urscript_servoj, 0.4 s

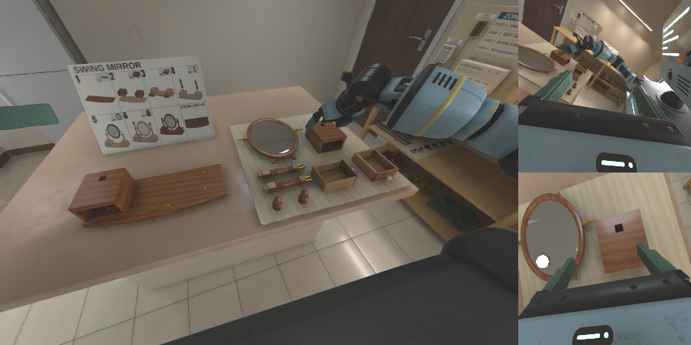R joints 112 58 -85 92 -111 65 38, 646 -376 115, 57 0 -82, -1 -100 0, 110. L joints 67 45 1 134 -63 64 15, 347 152 375, 14 -99 -7, -92 -16 37, 110. Torso joints 436. Base. Camera 175 -20 448, 67 -17 -72, -25 -97 0
servoj([1.9506, 1.0162, -1.4908, 1.6013, -1.9417, 1.1322, 0.6660]) # right
rq_move(0) # right
servoj([1.1649, 0.7935, 0.0228, 2.3367, -1.1013, 1.1131, 0.2538]) # left
rq_move(0) # left
set_torso([0.436])
set_base([0.000, 0.000, 0.0000])

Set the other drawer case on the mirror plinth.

servoj([1.9331, 1.0479, -1.4711, 1.5207, -1.8879, 1.0869, 0.5250]) # right
servoj([1.1636, 0.7934, 0.0233, 2.3365, -1.1009, 1.1134, 0.2527]) # left
set_base([0.000, 0.000, 0.0003])
